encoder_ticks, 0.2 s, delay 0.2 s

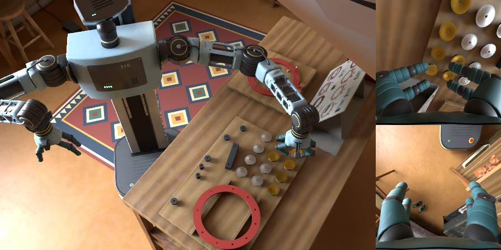R joints 90 72 -69 133 103 -105 -27, 356 -240 216, 0 0 -100, 0 100 0, 112, tips 19 -66 131, 19 66 131, -19 66 131, -19 -66 131. L joints 57 77 -51 67 81 -93 55, 455 589 102, -1 0 -100, -39 -92 0, 30, tips 19 23 109, 19 -23 109, -19 -23 109, -19 23 109. Torso joints 637. Base. Camera 1079 186 1248, -58 3 -81, 15 99 -7
3067,2862,1259,3556,3223,858,1736,112,19,-66,131,19,66,131,-19,66,131,-19,-66,131,2701,2919,1464,2811,2967,990,2671,30,19,23,109,19,-23,109,-19,-23,109,-19,23,109,637,0,0,2048

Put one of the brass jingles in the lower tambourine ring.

3067,2861,1259,3556,3223,858,1737,112,19,-66,131,19,66,131,-19,66,131,-19,-66,131,2667,2914,1456,2807,2976,1034,2671,30,19,23,109,19,-23,109,-19,-23,109,-19,23,110,637,0,0,2048
